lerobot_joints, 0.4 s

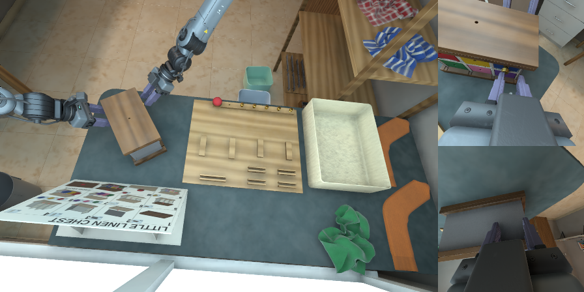R joints -24 24 -19 82 -53 -21 146, 131 -133 97, -8 62 -78, -99 -12 1, 50. L joints 4 35 -92 80 5 5 9, 102 23 94, 11 -76 -64, -99 -14 0, 29. Torso joints 717. Base. Camera 637 55 796, -32 21 -92, 39 92 7
{"right_j1.pos": -23.6, "right_j2.pos": 24.1, "right_j3.pos": -18.6, "right_j4.pos": 81.7, "right_j5.pos": -53.4, "right_j6.pos": -20.9, "right_j7.pos": 145.8, "right_grip.pos": 53, "left_j1.pos": 4.2, "left_j2.pos": 34.9, "left_j3.pos": -91.7, "left_j4.pos": 79.6, "left_j5.pos": 5.4, "left_j6.pos": 5.0, "left_j7.pos": 9.3, "left_grip.pos": 30, "t1.pos": 717.4, "forward.pos": 0.0, "left.pos": 0.0, "turn_left.pos": 0.0}

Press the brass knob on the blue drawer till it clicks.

{"right_j1.pos": -21.8, "right_j2.pos": 25.1, "right_j3.pos": -19.4, "right_j4.pos": 80.8, "right_j5.pos": -54.0, "right_j6.pos": -20.1, "right_j7.pos": 146.7, "right_grip.pos": 53, "left_j1.pos": 5.2, "left_j2.pos": 36.2, "left_j3.pos": -93.5, "left_j4.pos": 79.7, "left_j5.pos": 6.4, "left_j6.pos": 6.2, "left_j7.pos": 10.0, "left_grip.pos": 30, "t1.pos": 717.3, "forward.pos": -0.1, "left.pos": 0.1, "turn_left.pos": 0.0}
